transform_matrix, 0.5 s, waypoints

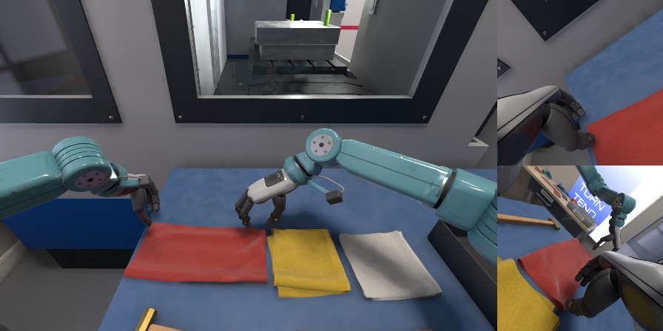R 564 -24 54, -1 14 -99, -8 99 14, 37, tips 15 21 124, 21 73 125, 4 73 125. L 589 235 50, -12 -14 -98, -99 -9 13, 37, tips 15 -21 125, 21 -73 125, 5 -73 125. Base. Head 0 36. Camera 203 0 469, 81 0 -58, 0 -100 0
right matrix: -0.996 -0.085 -0.011 0.564 -0.085 0.987 0.136 -0.024 -0.001 0.137 -0.991 0.054; gripper: 0.037; thumb: 0.015 0.021 0.124; index: 0.021 0.073 0.125; middle: 0.004 0.073 0.125
left matrix: 0.111 -0.987 -0.118 0.589 -0.986 -0.094 -0.138 0.235 0.125 0.132 -0.983 0.050; gripper: 0.037; thumb: 0.015 -0.021 0.125; index: 0.021 -0.073 0.125; middle: 0.005 -0.073 0.125
base: 0.000 0.000 0.000
head: -0.001 0.621

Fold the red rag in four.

right matrix: -0.999 -0.051 -0.006 0.536 -0.051 0.995 0.081 0.004 0.001 0.081 -0.997 0.077; thumb: 0.015 0.020 0.124
left matrix: -0.468 -0.879 -0.085 0.590 -0.881 0.472 -0.034 0.203 0.070 0.059 -0.996 0.075; thumb: 0.015 -0.020 0.124
